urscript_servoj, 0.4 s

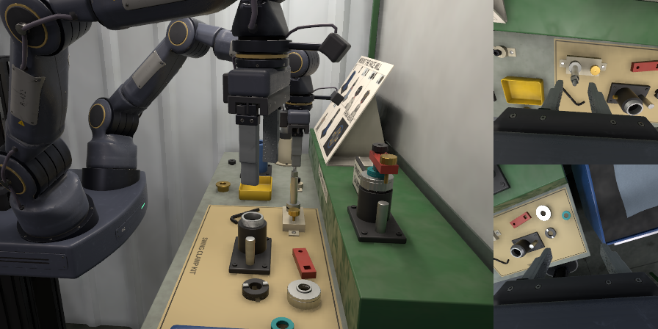R joints 16 28 6 50 -23 97 -1, 518 -424 283, 0 0 -100, -23 -97 0, 82. L joints -29 55 -8 53 -12 81 26, 582 6 157, -1 0 -100, 0 -100 0, 42. Torso joints 532. Base. Camera 541 -916 442, -8 95 -31, 100 8 0
servoj([0.2759, 0.4952, 0.1031, 0.8690, -0.3961, 1.6936, -0.0200]) # right
rq_move(65) # right
servoj([-0.4976, 0.9598, -0.1375, 0.9165, -0.2090, 1.4191, 0.4587]) # left
rq_move(158) # left
set_torso([0.532])
set_base([0.000, 0.000, 0.0000])

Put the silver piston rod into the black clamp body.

servoj([0.2745, 0.4940, 0.1034, 0.8700, -0.3963, 1.6944, -0.0186]) # right
servoj([-0.5021, 0.9562, -0.1488, 0.9272, -0.2008, 1.4129, 0.5074]) # left
set_base([0.000, 0.000, 0.0003])
